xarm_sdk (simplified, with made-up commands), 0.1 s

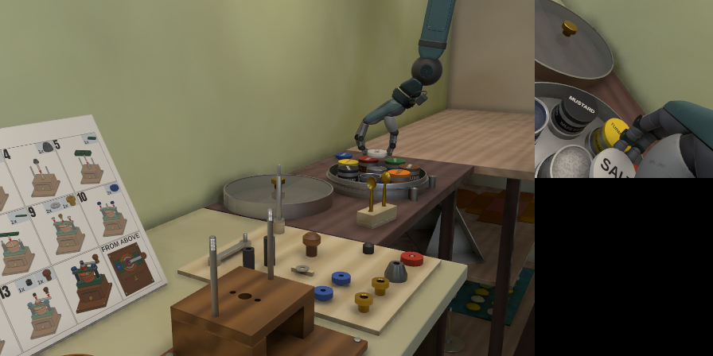R 552 112 950, 0 -1 -100, 98 20 0, 46, tips 15 16 124, 24 77 125, 6 77 125. Base. Camera 160 1484 1250, 45 -86 -26, -89 -46 -1
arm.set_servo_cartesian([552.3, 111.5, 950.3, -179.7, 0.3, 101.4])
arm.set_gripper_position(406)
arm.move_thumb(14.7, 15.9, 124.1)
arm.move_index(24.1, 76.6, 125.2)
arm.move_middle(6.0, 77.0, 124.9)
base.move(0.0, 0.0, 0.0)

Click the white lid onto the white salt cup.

arm.set_servo_cartesian([543.0, 140.4, 938.9, -180.2, 0.0, 104.4])
arm.set_gripper_position(274)
arm.move_thumb(16.9, 39.8, 119.1)
arm.move_index(22.7, 64.2, 123.1)
arm.move_middle(5.6, 65.7, 122.1)
base.move(-0.1, 0.0, 0.0)
